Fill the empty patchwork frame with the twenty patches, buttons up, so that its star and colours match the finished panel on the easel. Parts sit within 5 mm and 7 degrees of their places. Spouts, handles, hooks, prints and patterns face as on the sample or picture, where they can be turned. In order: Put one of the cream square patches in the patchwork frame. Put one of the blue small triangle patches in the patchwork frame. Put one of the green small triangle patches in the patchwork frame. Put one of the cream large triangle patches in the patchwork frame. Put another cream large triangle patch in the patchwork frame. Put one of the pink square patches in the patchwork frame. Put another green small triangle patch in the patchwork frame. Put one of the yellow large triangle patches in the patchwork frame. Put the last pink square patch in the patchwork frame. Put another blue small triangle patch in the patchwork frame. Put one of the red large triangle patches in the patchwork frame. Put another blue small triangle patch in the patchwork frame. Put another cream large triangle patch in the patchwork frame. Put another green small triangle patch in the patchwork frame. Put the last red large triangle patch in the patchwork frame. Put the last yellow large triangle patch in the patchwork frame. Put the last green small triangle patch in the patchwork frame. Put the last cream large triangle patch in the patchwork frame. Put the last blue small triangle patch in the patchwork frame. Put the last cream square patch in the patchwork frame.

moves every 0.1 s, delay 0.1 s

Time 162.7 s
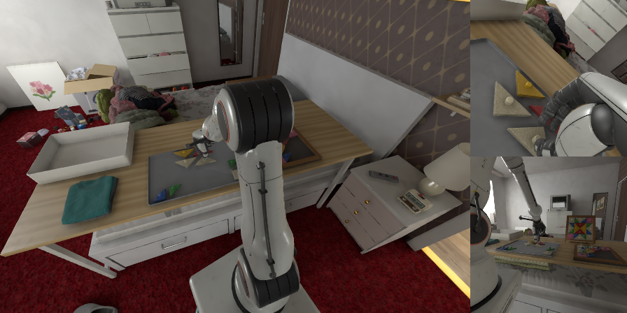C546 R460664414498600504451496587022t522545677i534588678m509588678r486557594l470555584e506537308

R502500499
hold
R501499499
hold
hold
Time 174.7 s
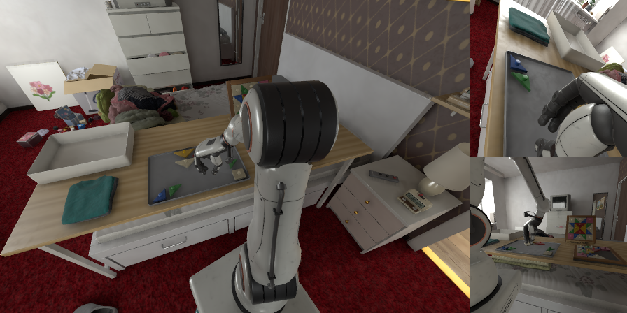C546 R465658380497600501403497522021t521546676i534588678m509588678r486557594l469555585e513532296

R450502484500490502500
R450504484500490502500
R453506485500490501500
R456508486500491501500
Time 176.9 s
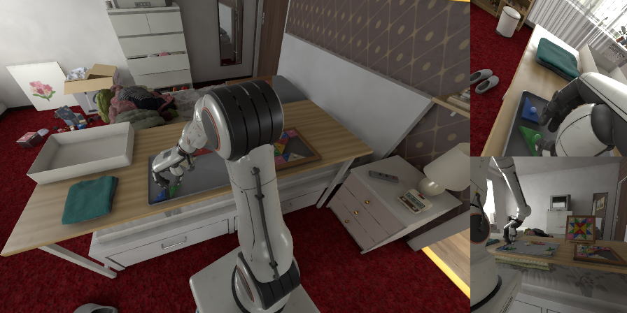C546 R429665369495600500400495494021t521546676i534588678m509588678r486557594l469555585e501537305

R502513501i500499500m500499500r500500499
R501513500t501505499i499498499m500497499r500500496l501501497
R501510500t500499500i500501500m500499500r499500500l501500500
R501506499t500502500i500499500m500498500r500500499l501500499
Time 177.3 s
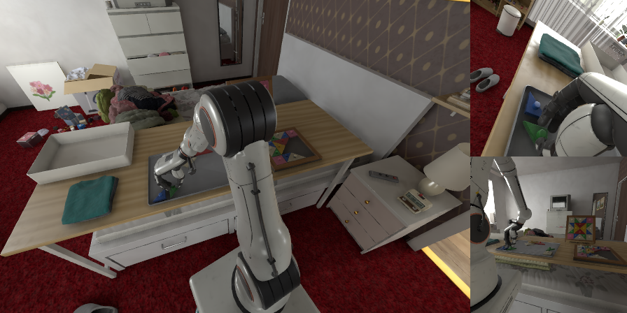C546 R429670369495600499400495494016t522548676i533586677m509586677r486557592l470556583e500538309

Rt500503499i500498500m500498499r500501496l500501497
Rr500500496l501500496
Rt500498500i500501500m500501500r500500502l500500502
Rt500501500i500501500m500499500r500500502l500499502
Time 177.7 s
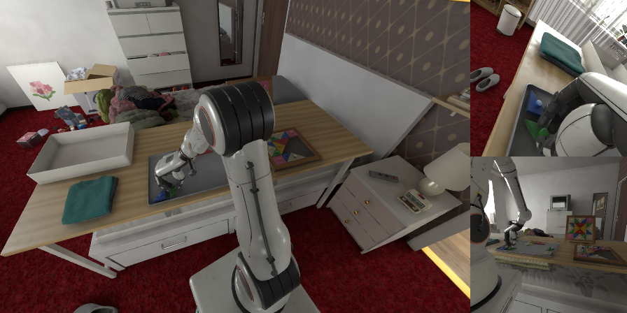C546 R429671369495600500400495494013t522550675i533584677m509584677r486557590l470556581e500538309

Rt500499502i500497501m500498502r500500504l500500504
Rt500501501i500497501m500497501
Rt500502501i500496500m500496501
Rt500504500i500494500m500495500
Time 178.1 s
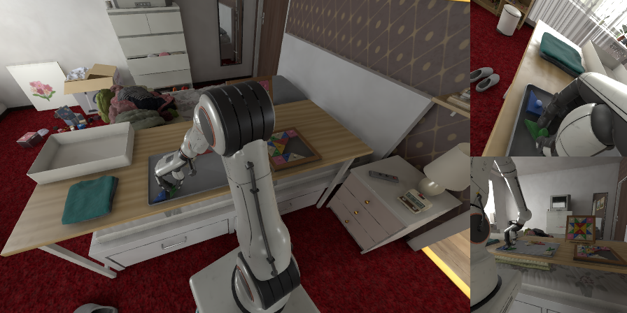C546 R429671369495600500400495494011t522550676i533582678m509582678r486557593l470556585e500538309

Rt500504500m500495500
Rt500499500i500495500m500498500
Rt500504499i500499499m500498499l500500499
Rt500508498i499499499m500497498r500500496l500500496
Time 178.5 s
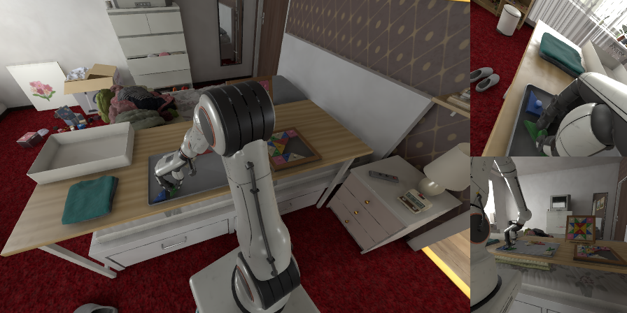C546 R429671369495600500400495494007t522550677i534578679m509579679r486557594l470556585e500538309

Rt500507498m500498498l501500496
Rt500507498i499497499m500497499r500500496l501501496
Rm500496499r500500496l501501496
Rr500500496
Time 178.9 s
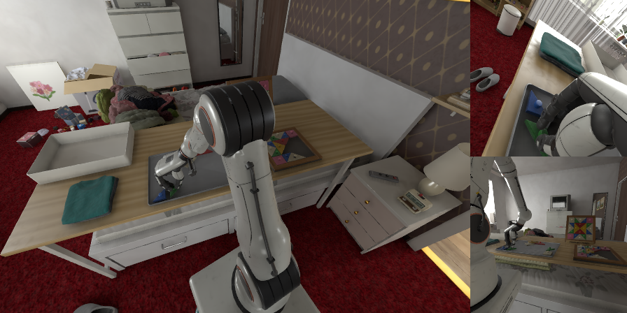C546 R429671369495600500400495494005t522552677i533579678m509579678r486557588l470557579e500538309

Rr499501496l500501497
hold
R501497500r499501497l500501498
R501493500t500505499r500502498
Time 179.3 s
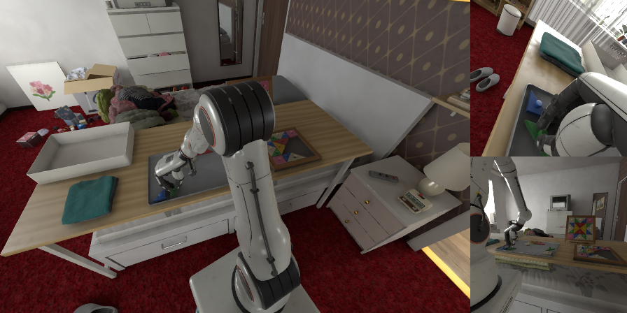C546 R429671369495600500400495494005t522552677i533579678m509578679r486558584l469558576e500538309

R502485500
R504476500500501500500m500497499r500501500l501500500
R510472502500503500500i500498499l501500501
R520473506500505499500r500500501
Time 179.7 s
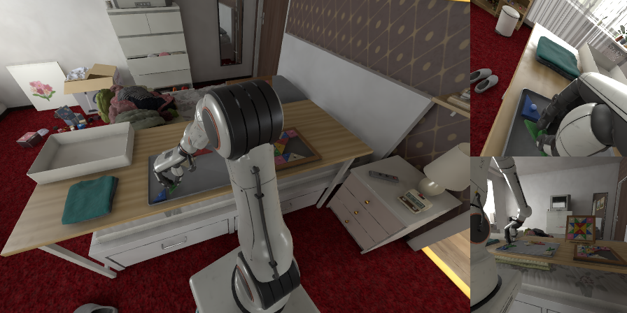C546 R431662370495600500400495496005t522552677i533579678m509578679r486559584l470558576e503536303

R531480510500508499500l500499501
R540488514500511500500r500500501
R548496516499513500500t500504499
R551499518499514500500l501500501
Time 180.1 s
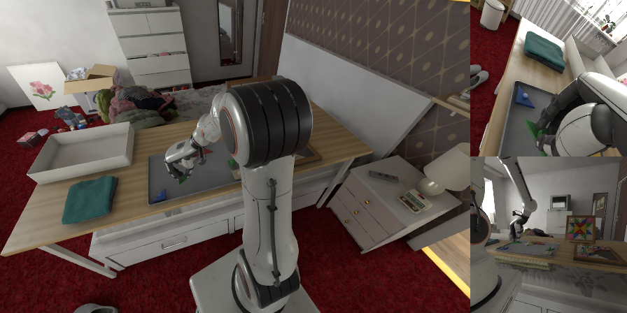C546 R447656375495600501401495511005t522552677i534579678m509578679r486559585l469557577e510533297

R554500519500514499500
R554500519500514498500
R553500518500514498500
R553501518500514499500
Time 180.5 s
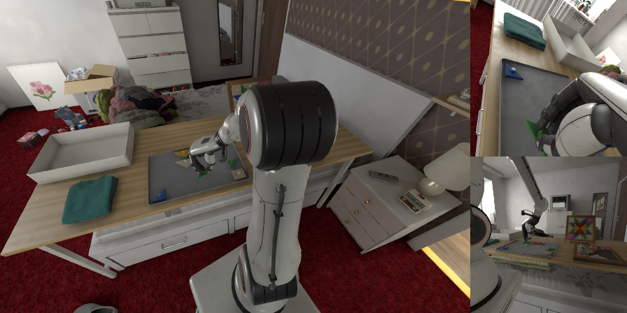C546 R471656383495600501406495532005t522552677i534579678m509578679r486559585l470557577e515532294

R554500518500514499500
R554500519500515498500
R553500519501515498500
R553500519501514498500
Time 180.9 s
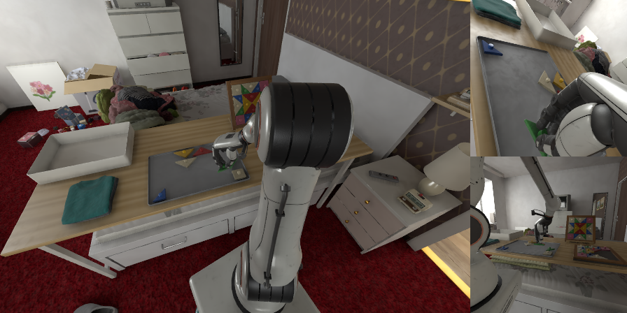C546 R494656391495600502415495553005t522552677i534579678m509578679r486559585l470557577e519532294

R553500519500514499500
R553500519500514499500
R553500519500515498500
R553500518500515498500
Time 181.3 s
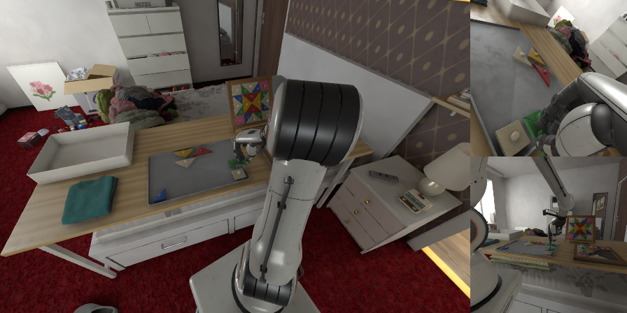C546 R517656399496600503428495570005t522552677i534579678m509578679r486559585l470557577e524533297

R553500519500514499500t501505499r500500501
R553500519500514499500
R553500519501515498500
R553500519501515498500
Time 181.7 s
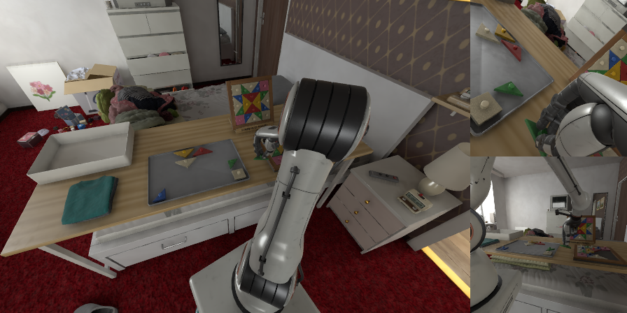C546 R540656407496600503445495584005t522552677i534579678m509578679r486559586l470557578e530535302

R553500519500514499500
R554500519500515499500
R553501519501515498500
R552503519501514498500
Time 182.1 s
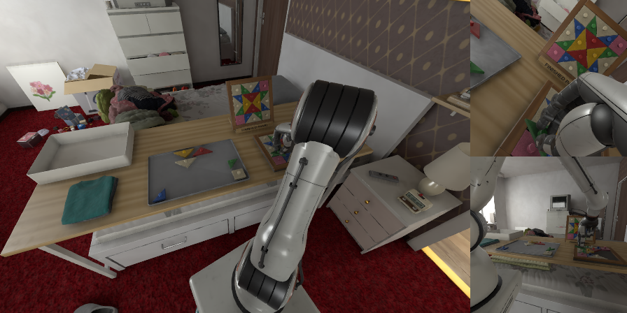C546 R564656415497600504465496593005t522552677i534579678m509578679r486559586l470557578e537539308

R551505518501514498500
R548507517501515499500
R541508515501513499500
R532508512501511498500
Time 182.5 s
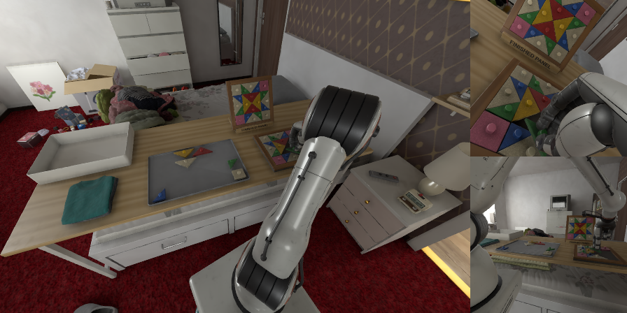C546 R584659422498600504485496599005t522552677i534579678m509578679r486559586l470557578e545544314

R521506507501509498500
R510503503501505499500
R504501502500503499500
hold
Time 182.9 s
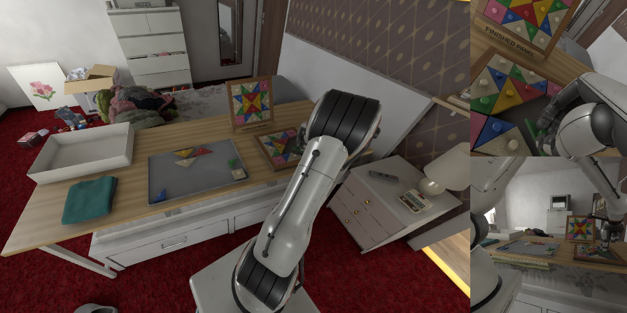C546 R591661424499600504494496600005t522552677i534579678m509578679r486559586l470557578e547546316

hold
R499500499501500499500
hold
hold
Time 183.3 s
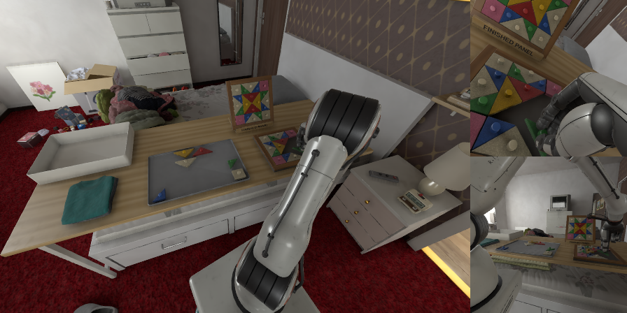C546 R591661424500600505494495600005t522552677i534579678m509578679r486559586l470557578e547546316

hold
hold
hold
R497498499
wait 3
